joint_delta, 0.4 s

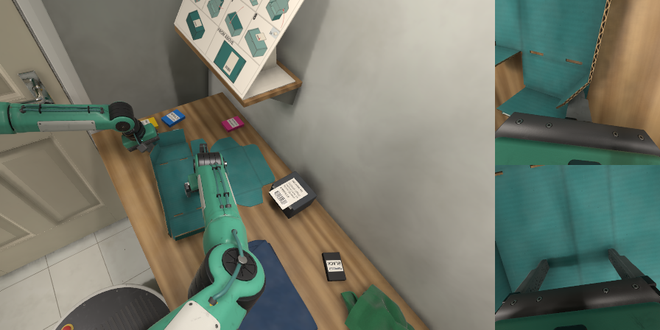R joints 56 -10 -97 45 68 -55 -13, 581 170 16, 6 20 -98, 96 -28 0, 109. L joints 5 46 -25 92 43 -61 -88, 519 413 22, 29 -7 -95, -91 29 -30, 0. Torso joints 831. Base. Camera 330 -204 803, 46 37 -81, 75 -64 13

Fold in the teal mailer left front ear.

R494496496491495509502501 L536460475494463473526500 B500500500
